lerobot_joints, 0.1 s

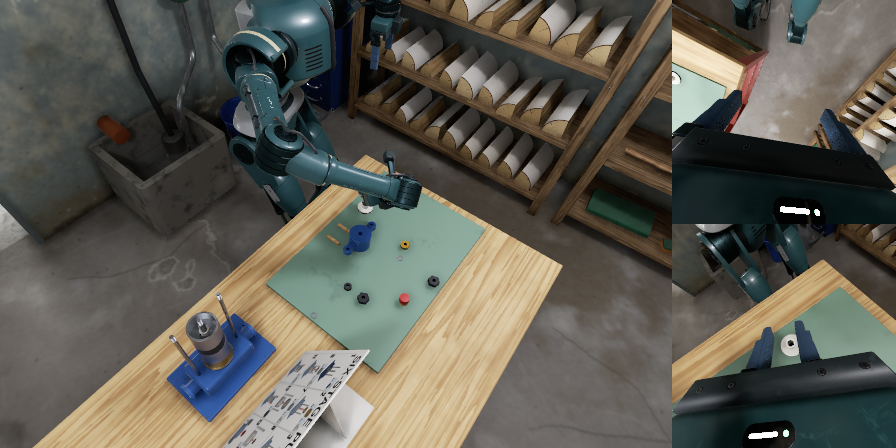R joints 97 53 -120 83 -39 90 -122, 385 -259 100, -57 48 -66, 65 76 0, 30. L joints 110 36 -78 130 -62 97 -82, 272 98 272, 0 0 -100, 0 100 0, 110. Torso joints 388. Base. Camera 599 -1000 937, -23 56 -79, 91 41 2
{"right_j1.pos": 96.6, "right_j2.pos": 53.4, "right_j3.pos": -119.8, "right_j4.pos": 83.0, "right_j5.pos": -38.9, "right_j6.pos": 90.0, "right_j7.pos": -122.3, "right_grip.pos": 28, "left_j1.pos": 109.9, "left_j2.pos": 35.6, "left_j3.pos": -78.0, "left_j4.pos": 130.5, "left_j5.pos": -62.2, "left_j6.pos": 96.8, "left_j7.pos": -81.8, "left_grip.pos": 100, "t1.pos": 388.0, "forward.pos": 0.0, "left.pos": 0.0, "turn_left.pos": 0.0}

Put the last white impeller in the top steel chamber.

{"right_j1.pos": 95.2, "right_j2.pos": 52.4, "right_j3.pos": -119.7, "right_j4.pos": 82.2, "right_j5.pos": -39.8, "right_j6.pos": 89.2, "right_j7.pos": -123.3, "right_grip.pos": 28, "left_j1.pos": 109.8, "left_j2.pos": 35.8, "left_j3.pos": -78.0, "left_j4.pos": 130.5, "left_j5.pos": -62.2, "left_j6.pos": 96.7, "left_j7.pos": -81.9, "left_grip.pos": 100, "t1.pos": 388.1, "forward.pos": 0.0, "left.pos": -0.1, "turn_left.pos": 0.0}
